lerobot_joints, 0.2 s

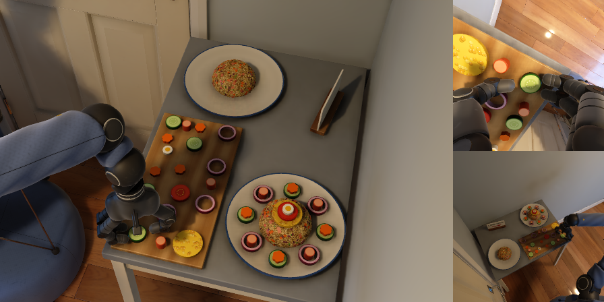R joints 39 136 -39 134 -71 30 -45, 275 -655 22, 0 1 -100, -90 43 1, 46, tips 0 -35 159, 15 33 160, -15 33 160. Torso joints 388. Base. Camera 54 -1270 1181, 36 48 -80, 81 -58 2
{"j1.pos": 39.2, "j2.pos": 136.1, "j3.pos": -39.4, "j4.pos": 134.1, "j5.pos": -71.0, "j6.pos": 30.4, "j7.pos": -45.2, "grip.pos": 30, "thumb_x.pos": 0.0, "thumb_y.pos": -35.3, "thumb_z.pos": 159.0, "index_x.pos": 15.2, "index_y.pos": 33.5, "index_z.pos": 160.4, "middle_x.pos": -15.2, "middle_y.pos": 33.5, "middle_z.pos": 160.4, "t1.pos": 388.2, "forward.pos": 0.0, "left.pos": 0.0, "turn_left.pos": 0.0}

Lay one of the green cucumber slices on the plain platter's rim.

{"j1.pos": 39.3, "j2.pos": 135.3, "j3.pos": -40.5, "j4.pos": 134.5, "j5.pos": -70.6, "j6.pos": 28.9, "j7.pos": -44.7, "grip.pos": 31, "thumb_x.pos": 0.0, "thumb_y.pos": -35.3, "thumb_z.pos": 158.9, "index_x.pos": 15.2, "index_y.pos": 33.8, "index_z.pos": 161.0, "middle_x.pos": -15.2, "middle_y.pos": 33.8, "middle_z.pos": 161.0, "t1.pos": 388.3, "forward.pos": 0.0, "left.pos": 0.2, "turn_left.pos": 0.0}
